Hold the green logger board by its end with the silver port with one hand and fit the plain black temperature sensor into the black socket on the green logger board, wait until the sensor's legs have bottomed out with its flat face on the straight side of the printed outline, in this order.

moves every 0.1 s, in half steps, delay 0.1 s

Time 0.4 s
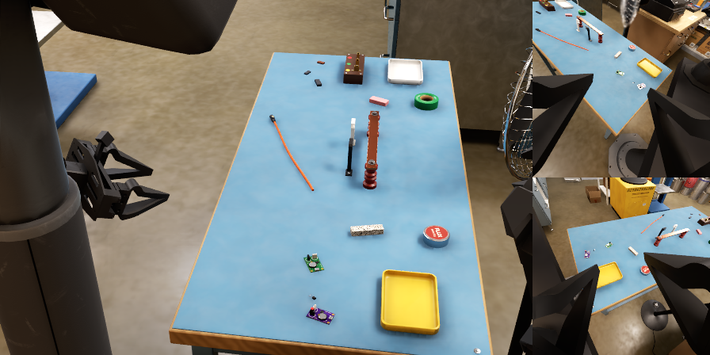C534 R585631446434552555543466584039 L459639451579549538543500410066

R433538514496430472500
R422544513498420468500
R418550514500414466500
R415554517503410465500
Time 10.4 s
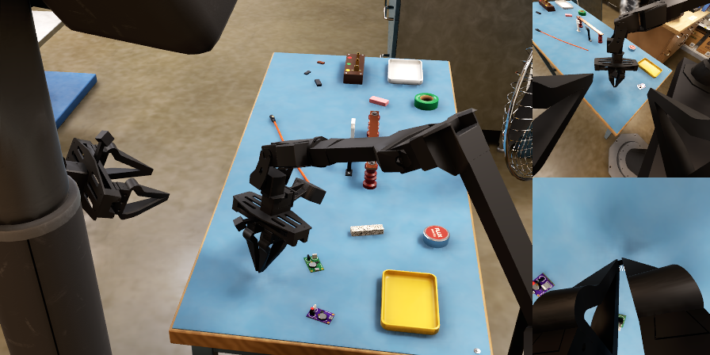C534 R490694470480597489438497579005 L459639451579549538543500410066

R468474482505564510500
R471472487505550510500
R478474491506536508500
R485486493503520505500
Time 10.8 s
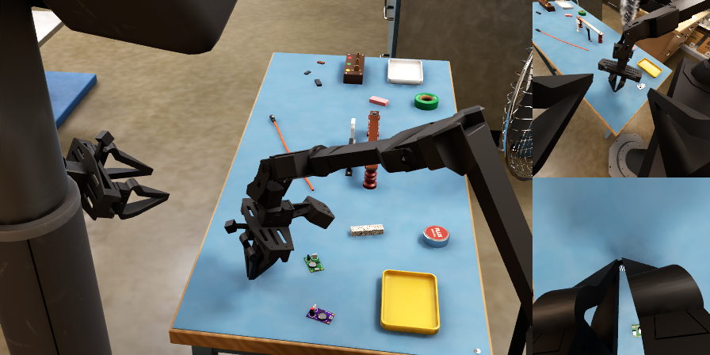C534 R487695467475597497473496596005 L459639451579549538543500410066

R491502495
R492506498501502503500
R494508498
hold
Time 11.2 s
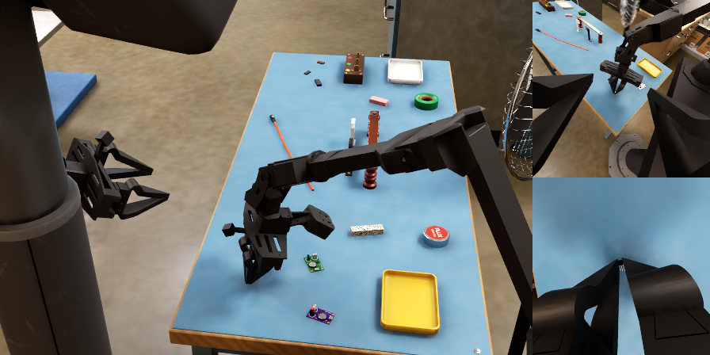C534 R486697466474597499482496598005 L459639451579549538543500410066

hold
hold
R495500496
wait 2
R495500496499498502515
hold
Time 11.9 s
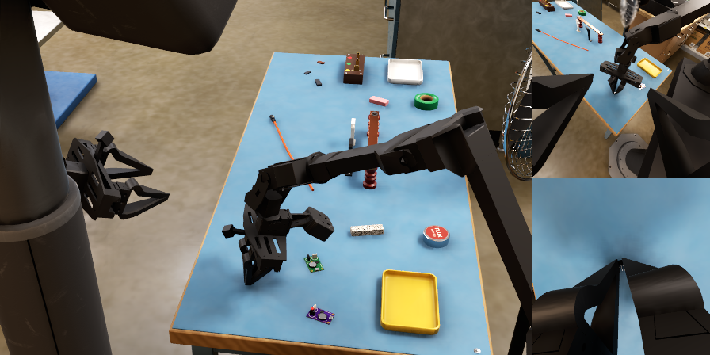C534 R486697466474596499482496598005 L459639451579549538543500410066

hold
R494500506503500503500
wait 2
R491488510505500504500
R484464516508500507500
R482446517510500509500 L510492507501502498500
R481434519 L524518518496506505500
